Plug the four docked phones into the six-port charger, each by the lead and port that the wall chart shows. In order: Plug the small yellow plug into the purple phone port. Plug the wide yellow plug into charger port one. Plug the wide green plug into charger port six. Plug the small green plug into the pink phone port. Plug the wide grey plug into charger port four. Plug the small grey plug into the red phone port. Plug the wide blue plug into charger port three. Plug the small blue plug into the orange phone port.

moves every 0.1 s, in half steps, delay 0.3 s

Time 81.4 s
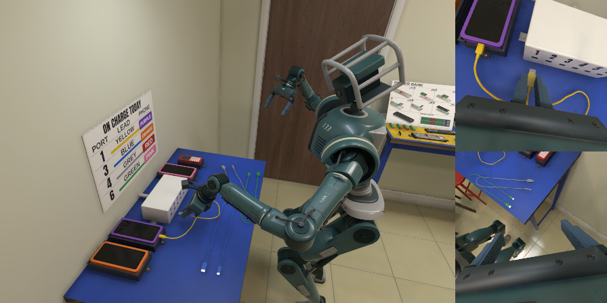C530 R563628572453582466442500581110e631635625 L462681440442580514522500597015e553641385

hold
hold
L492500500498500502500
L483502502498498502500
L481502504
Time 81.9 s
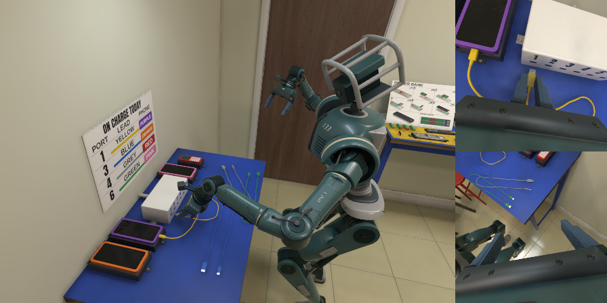C530 R563628572453582466442500581110e631635625 L459682441442581514524500597015e551642388

L481500504
L481500504
L483500504
L481500504500500502500
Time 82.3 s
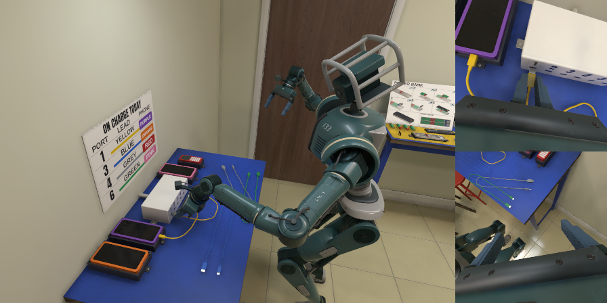C530 R563628572453582466442500581110e631635625 L456683441442580513523501597015e549643390

L479500503
L481500504
hold
L491500502
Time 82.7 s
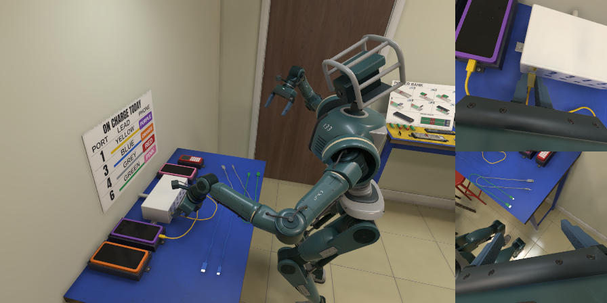C530 R564628572453582466442500581110e631635625 L453683442443581513524501597015e547643392

L496500501
L500500500
L502500498
hold
L502500500
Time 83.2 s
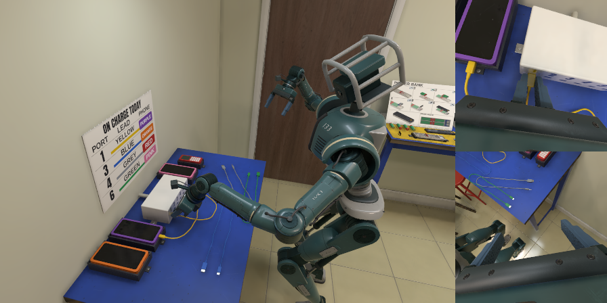C530 R563628572453582466442500581110e631635625 L453683442443581513523501597015e547643393

hold
hold
L502500500500500500510
L502500498500500500507
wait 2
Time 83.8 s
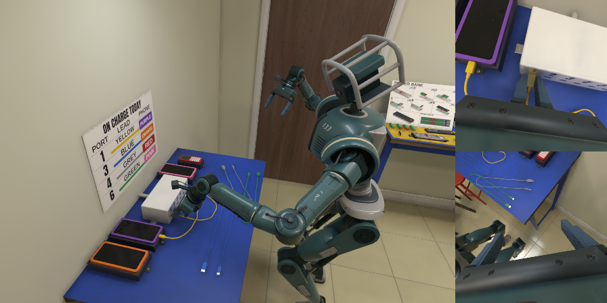C530 R563628572453582466442500581110e631635625 L453683442441580513523501597015e548643392

L504494501
L511482498
L524466501500504500500
L542454512500510500500
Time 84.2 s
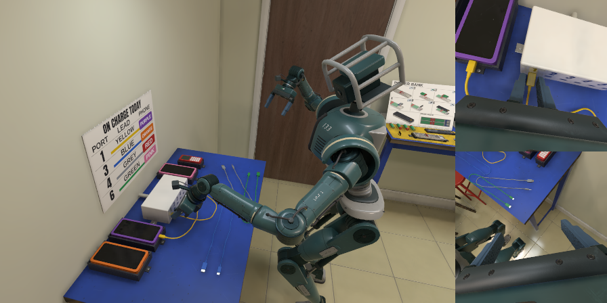C530 R563628572453582466442500581110e631635625 L454683441441580513523501597022e548643392

L557456529498518498504
L568474550498530498500
L573490566500536498500
L575496568500538498500
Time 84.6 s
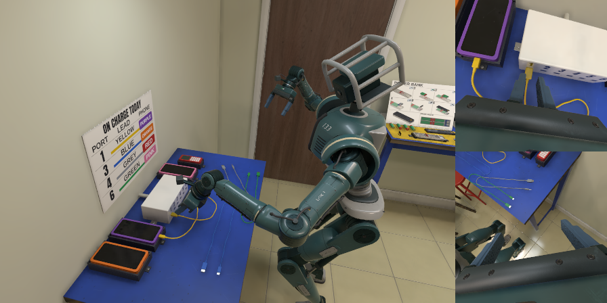C530 R563628572453582466442500581110e631635625 L459676442442580515527501596022e550641388

L574496570498540500500
L575498568498540500500
L575500568498538498500e501496496
L575500568500538498500
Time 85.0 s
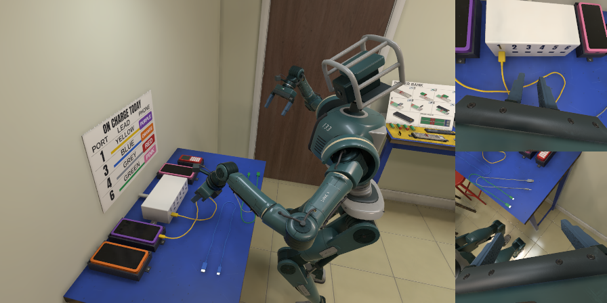C530 R563628572453582466442500581110e631635625 L474672455448581528549502587026e553639384

L575500568500538498500
L575502566500538498500
L575502566500540498500
L577504567498540498500
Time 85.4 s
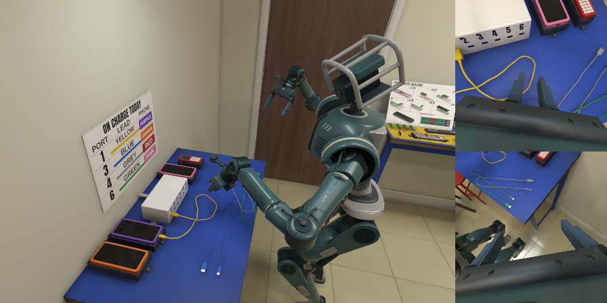C530 R563628572453582466442500581110e631635625 L491671470458581541572502569026e553639384

L578506565498538498500
L576506564500538498500
L576506564500538500500
L576508564500538500500
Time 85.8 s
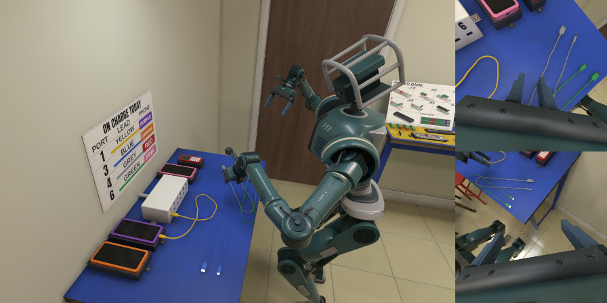C530 R563628572453582466442500581110e631635625 L508672484473582551589502545026e551642388

L576510564500538498500
L576512562498538498500
L571518557498536500500
L559530546500534500500
